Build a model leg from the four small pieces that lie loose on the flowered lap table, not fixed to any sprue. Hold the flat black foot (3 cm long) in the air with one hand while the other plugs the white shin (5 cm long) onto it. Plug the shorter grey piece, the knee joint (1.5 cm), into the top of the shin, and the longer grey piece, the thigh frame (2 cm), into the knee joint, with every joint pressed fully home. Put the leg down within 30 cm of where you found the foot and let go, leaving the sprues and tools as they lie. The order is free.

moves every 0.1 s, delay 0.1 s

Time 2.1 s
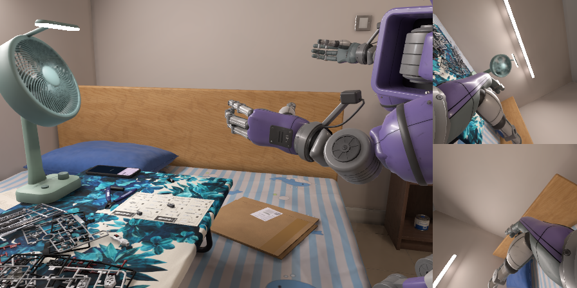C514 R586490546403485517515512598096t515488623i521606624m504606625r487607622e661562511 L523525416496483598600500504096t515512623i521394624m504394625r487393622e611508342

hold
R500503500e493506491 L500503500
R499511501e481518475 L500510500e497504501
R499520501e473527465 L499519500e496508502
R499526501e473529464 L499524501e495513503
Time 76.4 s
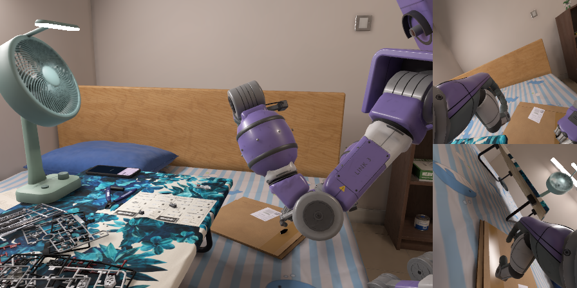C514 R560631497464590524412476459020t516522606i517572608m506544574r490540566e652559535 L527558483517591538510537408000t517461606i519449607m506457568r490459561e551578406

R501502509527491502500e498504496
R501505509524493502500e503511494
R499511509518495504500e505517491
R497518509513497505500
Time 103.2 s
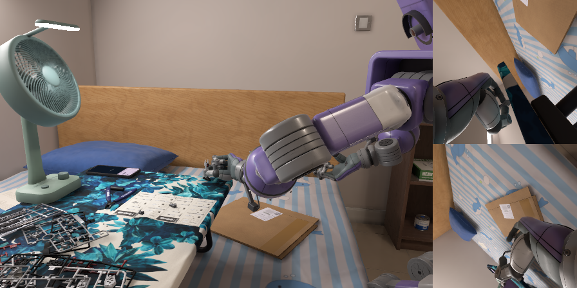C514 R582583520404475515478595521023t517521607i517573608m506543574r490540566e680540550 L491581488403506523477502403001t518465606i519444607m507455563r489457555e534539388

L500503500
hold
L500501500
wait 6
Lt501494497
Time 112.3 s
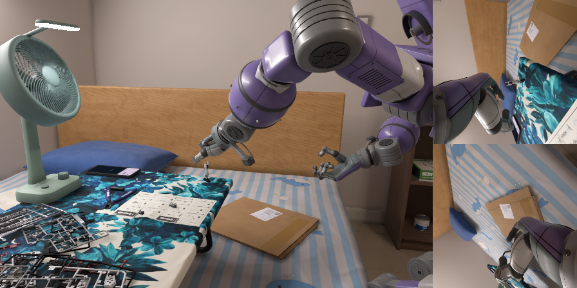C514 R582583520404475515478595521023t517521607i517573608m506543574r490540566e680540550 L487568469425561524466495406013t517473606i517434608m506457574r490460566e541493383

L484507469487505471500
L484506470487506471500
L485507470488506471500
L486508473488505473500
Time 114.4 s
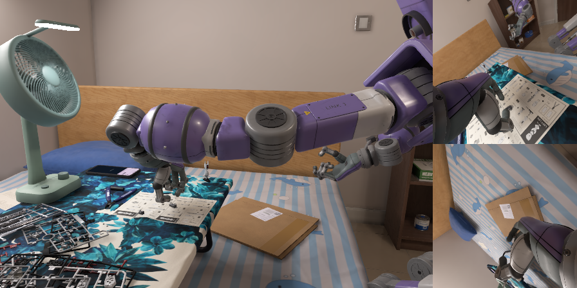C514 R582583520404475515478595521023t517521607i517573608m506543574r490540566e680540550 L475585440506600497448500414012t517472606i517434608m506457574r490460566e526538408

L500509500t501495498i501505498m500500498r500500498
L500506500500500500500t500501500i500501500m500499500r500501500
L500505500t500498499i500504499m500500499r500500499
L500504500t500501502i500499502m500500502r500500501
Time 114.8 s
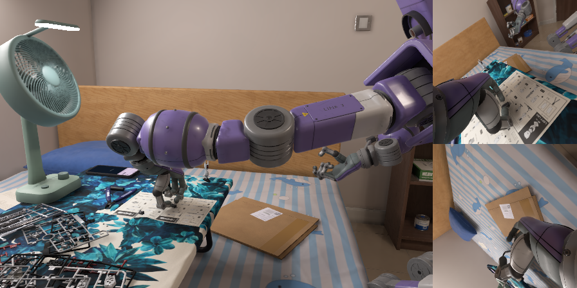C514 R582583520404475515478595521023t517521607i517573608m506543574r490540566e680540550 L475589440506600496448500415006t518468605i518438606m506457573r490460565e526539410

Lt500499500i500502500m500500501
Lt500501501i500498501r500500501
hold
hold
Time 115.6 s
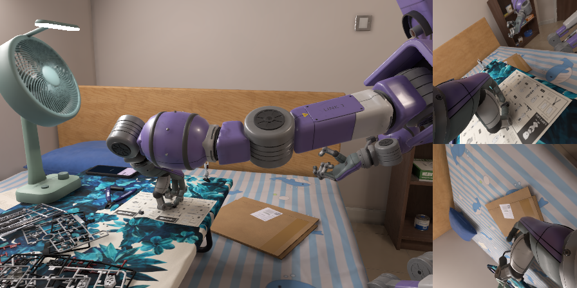C514 R582583520404475515478595521023t517521607i517573608m506543574r490540566e680540550 L475590440506600496448500415003t518466607i518440608m506457574r490460566e526539410

Li501505500
Lt500497499i501506499
Li500505499
Lt500501499i500501499
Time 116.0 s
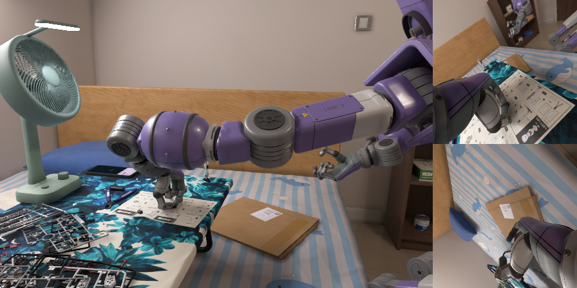C514 R582583520404475515478595521023t517521607i517573608m506543574r490540566e680540550 L475590440506600496448500415000t517464607i519444608m506457574r490460566e526539410

Lt500498498i500503498m500500498r500500499
Lt501497498i501504498m500500497r500500497
Lm500500497
Lm500500497r500500497
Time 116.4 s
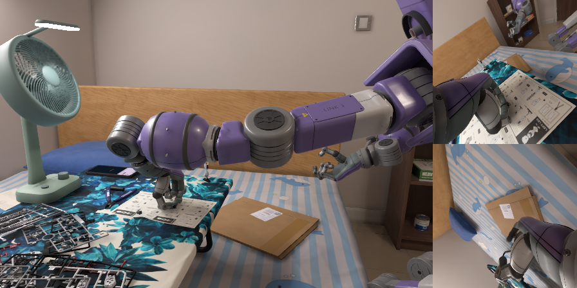C514 R582583520404475515478595521023t517521607i517573608m506543574r490540566e680540550 L475590440506600496448500415000t518464606i519445607m506457572r490460564e526539410

Lm500500497r500500497
Lt500496499m500500497
Lm500500497r500500497
L500500500
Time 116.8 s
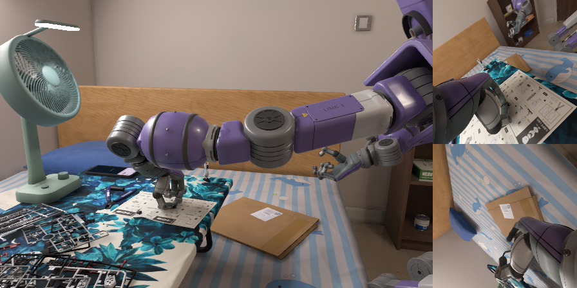C514 R582583520404475515478595521023t517521607i517573608m506543574r490540566e680540550 L475590440506600496448500415000t518465606i519446607m506456569r490460561e526539410

L500498500i500504498m500500497r500499498
L500495500
L500493500
L500491500m500499499r500499499
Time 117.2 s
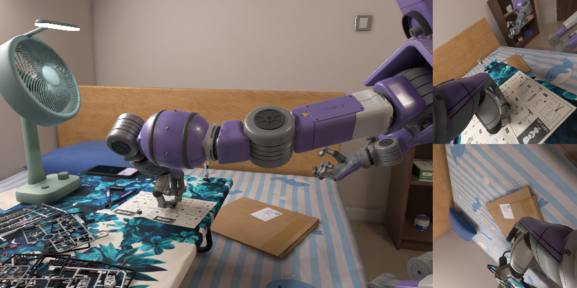C514 R582583520404475515478595521023t517521607i517573608m506543574r490540566e680540550 L475589440506600496448500415000t518464606i519446608m506456565r490459559e526539410

L500489500
L499486500
L499485500
L500488500
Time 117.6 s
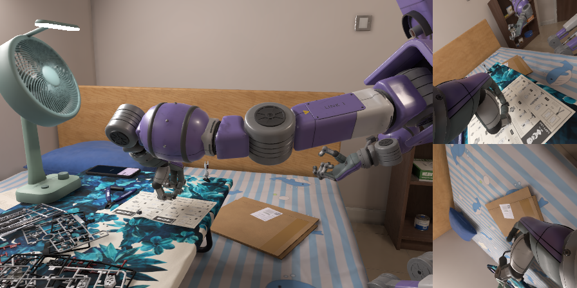C514 R582583520404475515478595521023t517521607i517573608m506543574r490540566e680540550 L474584440506600496448500415000t518464606i519446608m506455565r490458558e526537409

hold
hold
L500500500
hold
L501500500501499503500
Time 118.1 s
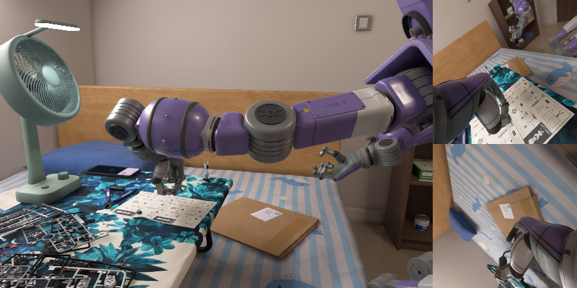C514 R582583520404475515478595521023t517521607i517573608m506543574r490540566e680540550 L475581440506600496448500415000t518464606i519446608m506455565r490458558e526536408

L504500503503499507500
L507498506505499510500
L507497507505499510500
L507497508505499508500
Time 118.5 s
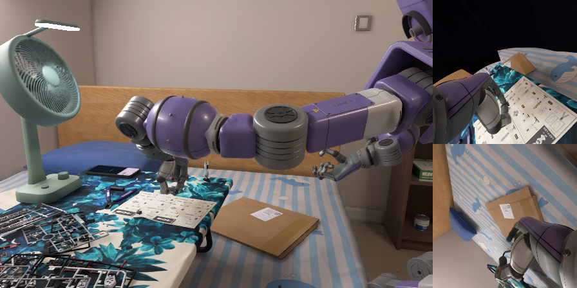C514 R582583520404475515478595521023t517521607i517573608m506543574r490540566e680540550 L476581442495600500449498414000t518464606i519446608m506455565r490458558e529536397

L508499512505500506500e507491481
L507500509504500506500e508512488
L504500504503499507500e510523489
L504499501503498507500
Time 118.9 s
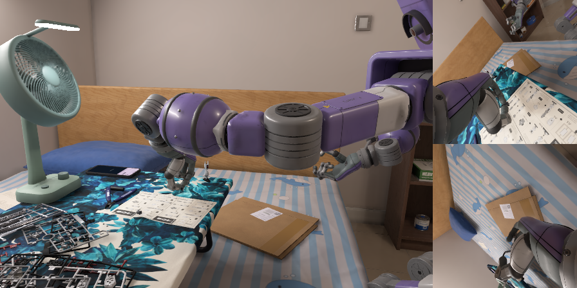C514 R582583521404475515478595521023t517521607i517573608m506543574r490540566e681540550 L479580446485599506450498413000t518464606i519446608m506455565r490458558e532533388

L508498508506498512500e517533487
L515497516511497520500e529549483
L519497519514495527500
L520496521514495530500
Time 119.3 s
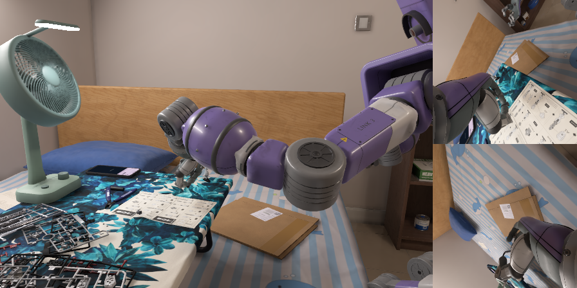C514 R582583520404475515478595521023t517521607i517573608m506543574r490540566e680540550 L482580451462591516454497411000t518464606i519446608m506455565r490458558e541548383

L520496523514496530500e544548491
L521497524515496530500e548551501
L520497523515496530500e550547507
L520498524515496530500
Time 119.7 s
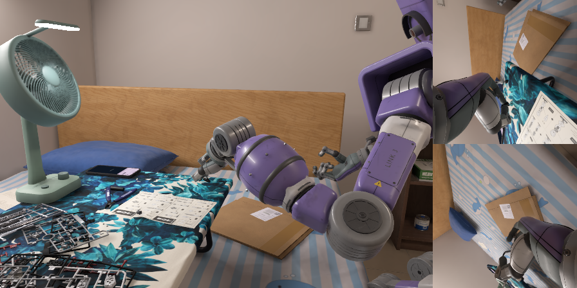C514 R582583520404475515478595521023t517521607i517573608m506543574r490540566e680540550 L489577461426561528463497407000t518464606i519446608m506455565r490458558e560570379

L519500524514496529500
L518500523513496528500
L514507519511497522500
L509518512507498514500
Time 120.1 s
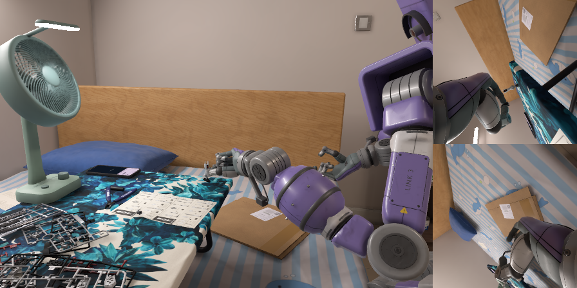C514 R582583520404475515478595521023t517521607i517573608m506543574r490540566e680540550 L496575471407520531469501405000t518464606i519446608m506455565r490458558e581586385

L503524505503499507500
L501521501
L500514500e497494491
hold
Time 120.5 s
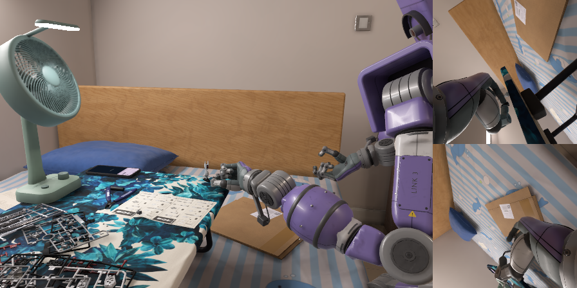C514 R582583520404475515478595521023t517521607i517573608m506543574r490540566e680540550 L498583473405510530470503405000t518464606i519446608m506455565r490458558e588587385

hold
hold
L500502500
L500505500500501501500
L500505500
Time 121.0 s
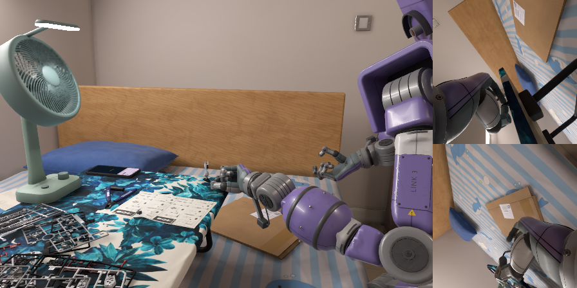C514 R582583520404475515478595521023t517521607i517573608m506543574r490540566e680540550 L498584473405510530470503405000t518464606i519446608m506455565r490458558e587586383

L500504499
L500502500
hold
L500501500
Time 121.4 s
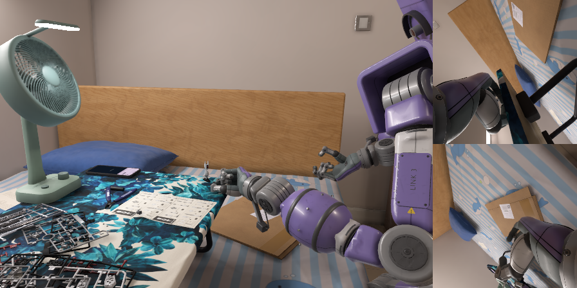C514 R582583520404475515478595521023t517521607i517573608m506543574r490540566e680540550 L498586473405509531469502405000t517464606i519446608m506455565r490458558e586585382

hold
hold
Lt501497499i501503499
Lt500499500i500501500
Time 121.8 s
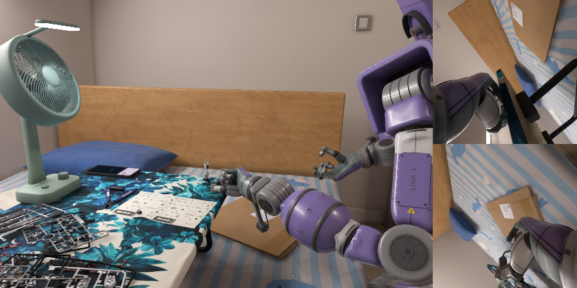C514 R582583520404475515478595521023t517521607i517573608m506543574r490540566e680540550 L498586473405509531469502405000t517464606i519445608m506455565r490458558e586585381

Lt500501500i500499500
Lt500502500i500499500
Lt500502500i500498500
Lt500503500i499497500
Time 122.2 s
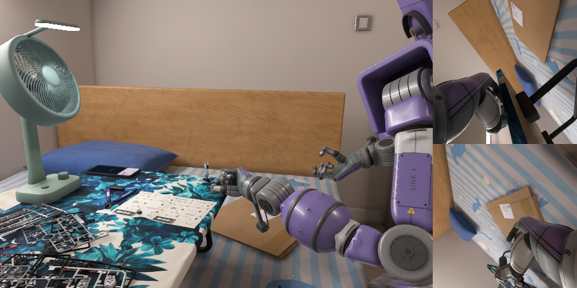C514 R582583520404475515478595521023t517521607i517573608m506543574r490540566e680540550 L498586473405509531469502405001t517465606i519444608m506455565r490458558e586585381

Lt500505500i499493499m500500502r500500501
Lt500504500m500501505r500501504
Lt500502500m500501507r500501506
Lm500500506
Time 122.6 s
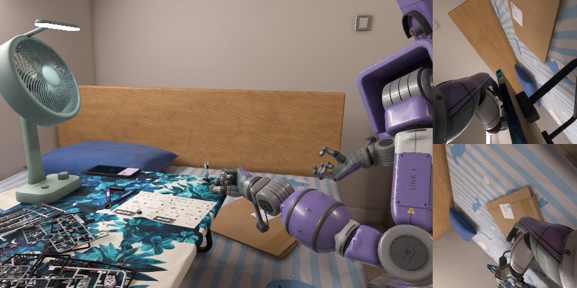C514 R582583520404475515478595521023t517521607i517573608m506543574r490540566e680540550 L498586473405509531469502405008t517470606i518439607m506456566r490458559e586585381

Li500499500m500500505r500501504
Lm500500502r500501503
Lm500500502
Lr500500501
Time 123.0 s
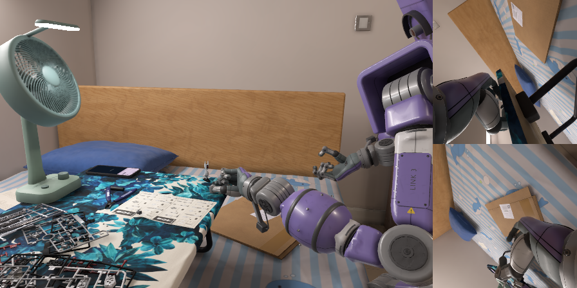C514 R582583520404475515478595521023t517521607i517573608m506543574r490540566e680540550 L498586473405509531469502405009t517470606i518436607m506457573r490460565e586585381

hold
L500499500
L501491500
L502482499
L501472498498502501500
L499467495495506502500
